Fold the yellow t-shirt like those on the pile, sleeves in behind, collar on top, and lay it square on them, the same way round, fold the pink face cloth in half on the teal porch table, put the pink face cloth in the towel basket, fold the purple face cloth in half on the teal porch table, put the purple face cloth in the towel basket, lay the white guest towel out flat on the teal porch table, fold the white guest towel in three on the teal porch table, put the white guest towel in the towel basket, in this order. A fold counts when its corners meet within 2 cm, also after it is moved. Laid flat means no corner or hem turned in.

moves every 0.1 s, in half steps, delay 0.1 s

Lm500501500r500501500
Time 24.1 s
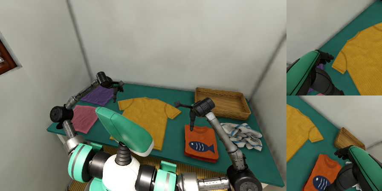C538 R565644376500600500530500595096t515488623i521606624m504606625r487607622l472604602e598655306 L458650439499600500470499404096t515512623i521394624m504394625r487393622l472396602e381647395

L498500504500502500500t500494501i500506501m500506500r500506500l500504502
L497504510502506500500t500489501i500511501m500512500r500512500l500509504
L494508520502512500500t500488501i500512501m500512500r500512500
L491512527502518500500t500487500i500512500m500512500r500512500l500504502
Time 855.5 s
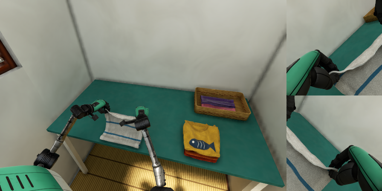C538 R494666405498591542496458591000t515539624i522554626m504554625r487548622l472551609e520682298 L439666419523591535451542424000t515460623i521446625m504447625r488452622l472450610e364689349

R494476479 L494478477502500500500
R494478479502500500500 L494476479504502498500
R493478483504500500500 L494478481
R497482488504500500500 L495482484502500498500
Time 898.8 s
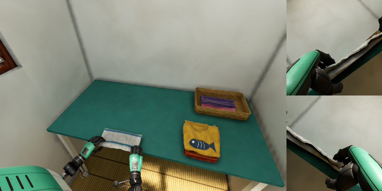C538 R484711371500553585500415553043t515517624i521575625m504576625r487577622l472579609e506724237 L428711386550553568469585457044t515483624i521424626m504424625r487423622l472421609e339727285

R500506502i500501501 Li500500499
R500506502
R500506502 L500500500
hold
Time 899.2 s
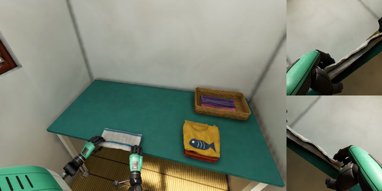C538 R484712371500553585500415553045t515517624i521577626m504577625r487577622l472579609e506724237 L429711386550553568469585457044t515483624i521424625m504424625r487423622l472421609e339727285

Rm500499501
Ri500498500
Lm501500500
Rm500497500
hold
Ri501497499 Li500501501
Lm500501500
R500504500m500497499
R500504496i500497500
R499504494m500496499 L500502500
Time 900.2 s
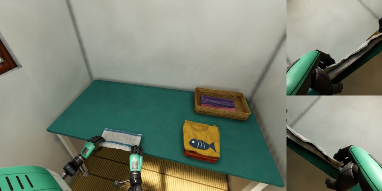C538 R484712371500553585500415553045t515517624i522577625m504578626r487577622l472579609e505724237 L428711386550553568469585457044t515483624i521424626m504424625r487423622l472421609e339727285

R499502492
R499502492i499496500 L500504500i500500499
R499502492m500495499 Lm499501499
R499502492i499495500
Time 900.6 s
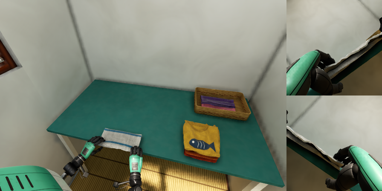C538 R484712369500553585500415553045t515517624i521577626m504578626r487577622l472579609e505724235 L428711386551553568469585458044t515483624i521423625m504423625r487423622l472421609e339727285

R499502492m500495499
R497504492i500496499m500495499
R499504494m500495499 Lm500502500
R500502498
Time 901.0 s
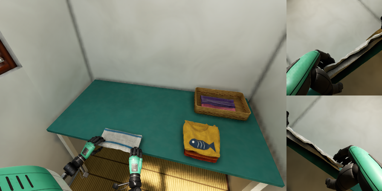C538 R484712367500553585500415553044t515517624i521576625m504576625r487577622l472579609e505724233 L428711386551553568469585457045t515483624i521423625m504423625r487423622l472421609e339727285

R500496500m500495499
R500490500 Li499502500
R500486500
R500486502m500498500 Lm501502500
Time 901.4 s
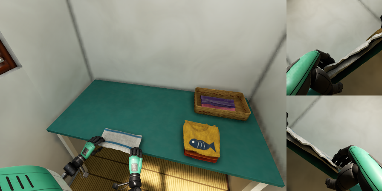C538 R484710368500553585500415553041t515517624i521574625m504573625r487577622l472579609e506723234 L428711386551553568469585457044t515483624i520423625m504423625r487423622l472421609e339728285

R499492506i500502500
R503496510m500503500 L500502502
R503498512m500504500 Li501501500m500502500
R503500512
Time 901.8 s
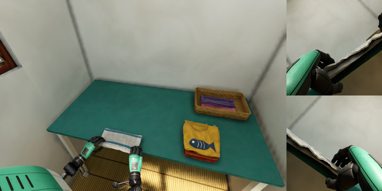C538 R484709369500553585500415553043t515517624i521575625m504575625r487577622l472579609e507723236 L428711386551553568469585458044t515483624i520424625m504424625r487423622l472421609e339727285

R501506506i500501500 Lm500502500
R500510502
R500512500
R500510500
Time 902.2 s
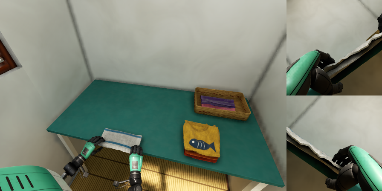C538 R484711370500553585500415553044t515517624i521576625m504576625r487577622l472579609e506724237 L428711386550553568469585458044t515483624i521424625m504424625r487423622l472421609e339727285

R500508500
R500506500i500500501m500500501
R500506502
hold
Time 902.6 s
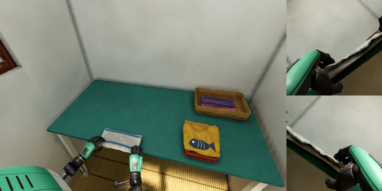C538 R484712370500553585500415553046t515517624i521578626m504578625r487577622l472579609e505724236 L428711386550553568469585458044t515483624i521424625m504424625r487423622l472421609e339727285

Ri500498500m501498500
R500504500 Lm499502499
R500504498m501497500
R498504496m500497500
R497504494i500497499 Li500502501
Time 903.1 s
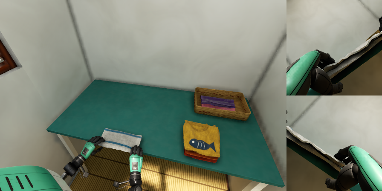C538 R484712370500553585500415553046t515517624i521578626m504578626r487577622l472579609e505724236 L428712386551553568469585458044t515483624i521424625m504424625r487423622l472421609e339727285

R497502494m500495499
R499502494i500496499
R499504494m500495499 Li500501500m500502500
Rm500495499
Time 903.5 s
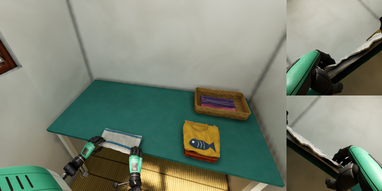C538 R484712369500553585500415553045t515517624i521577625m504578626r487577622l472579609e504724234 L428711386551553568469585458043t515483624i521424626m503424625r487423622l472421609e339727285

Lm501502500
Ri500496500 Li500500499
Rm500494498
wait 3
R500502502t500501500i500498500m500498500r500496500l500496500 L502500500t500499500m500501500r500504500l500503500
R500500502t500506500i500496500r500494500l500494500 L502498502t500494500i500503500m500502500r500506500l500506500
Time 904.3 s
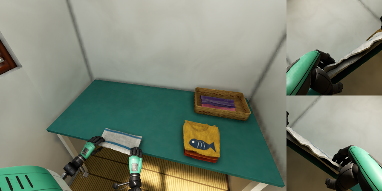C538 R484712368500553585500415553044t515517624i521576625m504577625r487577622l472579609e504724234 L428712386550553568469585458044t515483624i521423625m504424625r488423622l472421609e339728285

R500500502t500502500i500498500m500501500r500498500l500498500 L502496502t500498500i500502500r500502500l500502500
R500500504t500502500m500499500r500496500l500497500 L504496502t500498500m500501500r500504500l500503500
R500498504t501508499i500494499m500497500r500496500l500497500 L504496502t500492498i500505499m500503499r500504500l500503500
R500498504t500504500i500495500m500496500r500495500l500496500 L502496502t500496500i500505500m500505500r500505500l500504500
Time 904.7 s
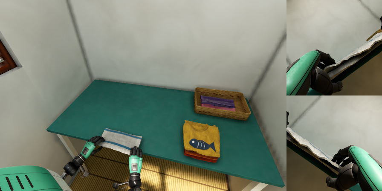C538 R484711369500553585500415553040t515521624i521575625m504576625r487573622l472574609e505724235 L429711386550553568469585457039t515479624i521425625m504425625r487427622l472426609e339728286

R500498504t500503500i500495500m500496500 L502496502t500497500
R500498502t499502500i500495500m500496500r500496499l500497500 L502496502t500499501i500503500m500504500r500504499l500503500
R500498502i500495500m500496500 Lt500498500i500504500m500505500
R500496502t500503500i500494500m500496500r501495500l500496500 L500496500t500497500i500504500m500505500r500504500l500504500
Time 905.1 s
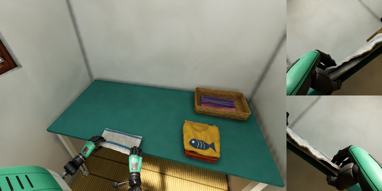C538 R484711369500553585500415553031t515526624i521571626m504572625r487569622l472570609e506724236 L429710387550553568469585457030t515474624i521430625m504430625r487432622l472430609e339727287

R500496502t500503500i500494499m500495500 L500494498t500497500i500504500m500505500
R498496502i500493499m500495500r500495500l500496500 L500494498t500497500i500505500m500506500r500505500l500504500
R498496500t500503500m500495500 Lt500497500i500505500m500506500
R500496500i500495500m500495500r500495500l500496500 L500496500t500496500i500505500m500506499r500505500l500504500
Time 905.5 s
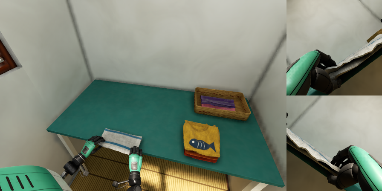C538 R483710369500553585500415553023t515529624i521565625m504568625r487564622l472566609e506724236 L429709386550553568469585457022t515472624i521434625m504434626r487436622l472434609e339727287

R500496500t500503500i500495500m500495500e510494503 L500494498i500505500m500505499
R500496500t500504501i500494500m500494500r500495500l500496500 Lt499496500i500506500m500506499r500505500l500504500
R498496500t500504500i500494499m500493499 L502496498t499496500
R498496500t500506500i500492499m500493499r500495499l501495500 L502494498t499495500i500507500m500506500r500505499l500505500
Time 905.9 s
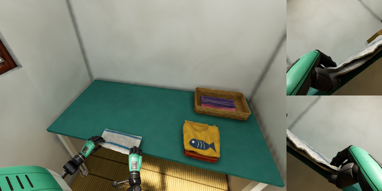C538 R483709369500553585500415553019t515529625i521562626m504564627r487560622l472561609e508723237 L429708386550553568469585457015t516469625i521439626m504439626r487440622l472438609e339727287

R500494502t500508499i500492499m500492499r500493499l501495500 Lt499494499i500507499m500506499r500506499l500505500
R500494502t499507499m500493499l500495500 L500496500t499494499i500508499m500507499r500506500l501505500
Rt499508499i499492499m500492499r500494500l500495500 Lt499493500i500509499m500507499r500505500l501505500
Rt499503499i499497499m500492499r501494500l500495500 Lt499498500i500504499m500507499r500506500l500505500
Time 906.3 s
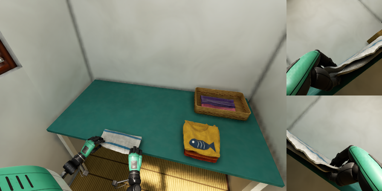C538 R483707370500553585500415553011t516532625i522558627m504559627r487554622l472556609e509723237 L430707386551553568469585458009t516467625i522443627m504443626r487446622l472444609e339727288

Rm500494499r501494500l500495500 Lm500508499r501507499l500505500
Rt500515496i500490497m501494497 Lt500491498i499507498m500504498l500504500
Rt501524492i499486495m501492495r500497499 Lt501481495i499512497m501505497
Rt502529489i499483494m501491495 Lt502473490i498516494m501507495
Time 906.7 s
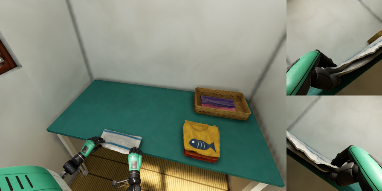C538 R483707370500553585500415553009t515533625i521557627m504557627r487550623l472550609e509722237 L430706386551553568469585458008t515468626i522445627m503445627r487449623l472450609e339727288

Lt502470488i498518493m501510495r501506497
hold
hold
Lr501505498
hold
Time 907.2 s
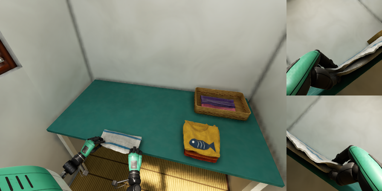C538 R483707370500553585500415553006t514535625i522556627m504557627r487550623l472550609e508723237 L430706386551552569469585458005t516465625i524445627m504445627r487450623l472451609e339727288

R500498500498500500500 L500498500498498500500
R500490500496498500500 L500492500496496502500
R502478502496496500500 L500482502496496504500t502472489
R502466502496496500500 L500472502496496504500
R503458508492498499500 L503460508494496503500r501504498
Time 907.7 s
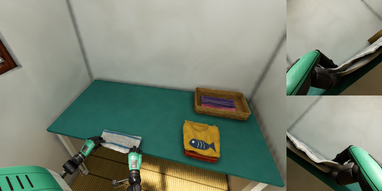C538 R483704370499555584499416555006t515536625i522556627m504556627r487549622l472550609e515719240 L430704386548555568469584455005t516465625i524445627m504445627r487452622l472451609e340727290

R505452514490500499500 L505450516491498505500
R508452521490500499500 L506448523491500507500
R508452523490500501500 L508450523493502505500
R510452525490500501500 L510452525491500505500
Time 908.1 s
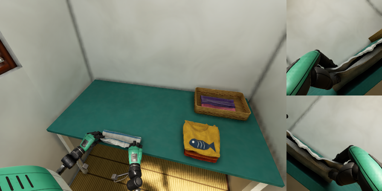C538 R484694373499560580499420560006t515536625i522556627m504556626r487549622l472550609e524711250 L431694390545561566466580450005t516465625i524445627m504446626r488453621l472451609e340724304

R510454525488500499500 L509452529489500507500
R512456527486500499500 L511454531489500507500
R513456529486500499500e523458552 L511456531491500507500
R515458532488500499500e517460552 L513456531491500507500
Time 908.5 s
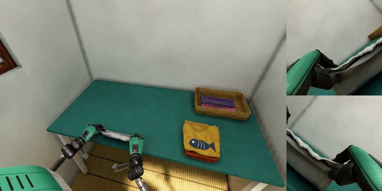C538 R486685379499567574499426567006t515535625i522556626m504556626r487549622l472550609e529703262 L433685396542567561462574444005t516466625i524446627m504446626r488453621l472451609e344718319

R515458533490500499500e512464549 L513458531491500505500
R517460534492500501500 L515460532491498505500
R519462534492498501500 L517462532493498505500
R523464534494498499500 L519462532496498504500
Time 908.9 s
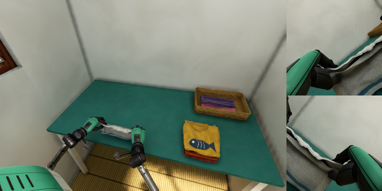C538 R490675387498573568498432573006t515535625i522556626m504556626r487549622l472550609e531696272 L437675404538573556459568439005t516466625i524446627m504446626r488454621l472451609e351712331

R525464534494498499500 L521464530496498504500
R525466536494498499500 L521466530496498504500
R525468536496498500500 L521468532496498504500
R527470537496498500500 L523470532496498502500
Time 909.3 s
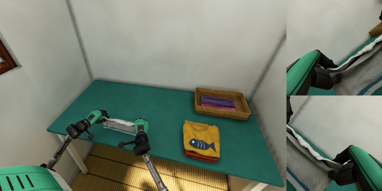C538 R495669394497576565497435576006t515535625i522556626m504555626r487548622l472550609e531690279 L441669409536576554458565437005t516466625i524446627m504446626r488454621l472451609e359705339

R529470537498498500500 L525472530498496502500
R531472537498498500500 L527472531498496500500
R533474537498496500500 L527474531498496500500
R533476537 L527476531
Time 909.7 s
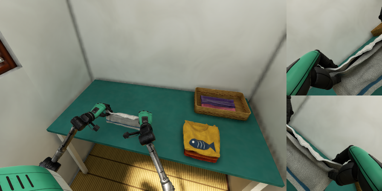C538 R500663402496578563495437578006t515535625i522556626m504555626r487548622l472550609e529684286 L446663416534578553459563434005t516466625i524446627m504446626r488454621l472451609e367698344

R533476535500498500500 L530476529500496502500
R535478535498498500500 L530478529
R535478535498496500500 L532478529500496500500
R537480535 L532480529500496500500e523460516
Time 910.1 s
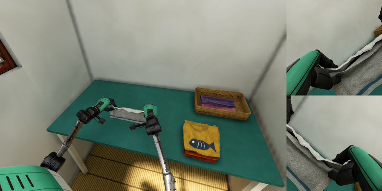C538 R507658410494579561493439579005t515535625i522556626m504555626r487548622l472550609e527679292 L453658423532579553460562432005t516466625i524446627m504446626r488454621l472451609e375691347

R537480535500498500500 L534482527500496500500e514452519
R537482535500496500500 L534484527500496500500e512450517
R539482534 L534482527500496500500e515450513
R541482534502496498500 L534484527500496500500e517450512
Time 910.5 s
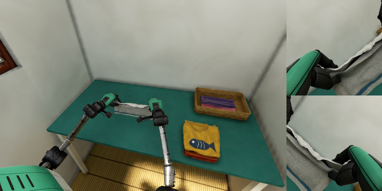C538 R515654418492579560491439579005t515535625i522556626m504555626r487548622l472550609e524672298 L460654429530579553461561431005t516466625i524446627m504446626r488454621l472451609e378680351

R541482532 L536486525500496500500e521452508
R538486528500498500500 L534488523500496498500e526460502
R534488523500498500500 L528490519502496498500
R526492518502498498500 L521494514502496500500
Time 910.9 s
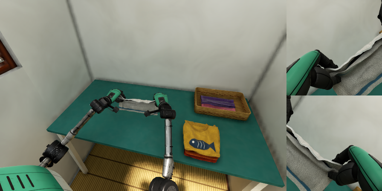C538 R523651424491579560489439579005t515535625i522556626m504555626r487548622l472550609e519665304 L467651434528579554464561429005t516466625i524446627m504446626r488454621l472451609e384671352

R519494512502498498500 L517498510
R512496505 L509500507
hold
hold
